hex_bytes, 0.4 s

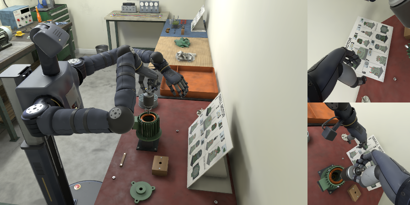R -29 545 968, -1 100 -2, 93 2 37, 23, tips 15 27 124, 25 65 125, 7 66 126, -10 42 56, -22 42 51. L 121 630 1064, 35 93 -6, -52 25 82, 46, tips 15 -16 124, 21 -77 126, 4 -78 125, -13 -78 122, -28 -80 109. Base. Camera 873, -1 54 84, 100 1 0

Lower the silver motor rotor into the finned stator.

897802802800800800EA780080080080080080080080080080080080080080080080080080080080080084D800800800800800800800800800800800800800800800800800800
